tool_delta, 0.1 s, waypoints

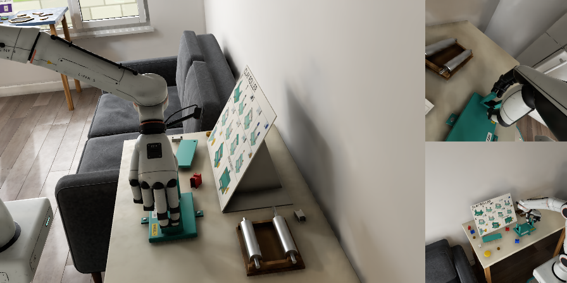R -155 657 938, -2 100 2, 8 2 -100, 42, tips 21 35 176, 33 98 178, 9 98 178, -14 57 93, -30 55 84. Base. Camera 730, -3 45 89, 100 8 0

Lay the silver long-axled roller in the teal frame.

R500500460499500500499t500499500i500499499m500499499r500500501l501500500 B500499500
